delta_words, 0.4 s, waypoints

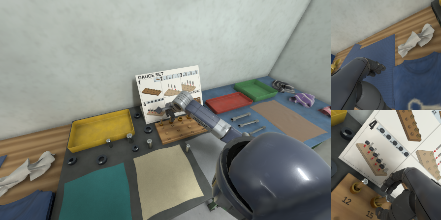R 32 532 535, 6 100 4, -35 -2 94, 34, tips 15 23 124, 24 71 125, 7 74 125, -10 42 60, -22 41 55. L -556 379 -52, 0 100 0, 72 0 -69, 96, tips 15 12 123, 21 -106 124, 4 -106 125, -13 -107 122, -28 -104 102. Base. Head -34 41. Camera 601, 0 66 75, 100 0 0

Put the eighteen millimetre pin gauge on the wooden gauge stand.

R up 13 open 2t500498500i500501500m500498500r500498506l501499505 L right 0 B500500500
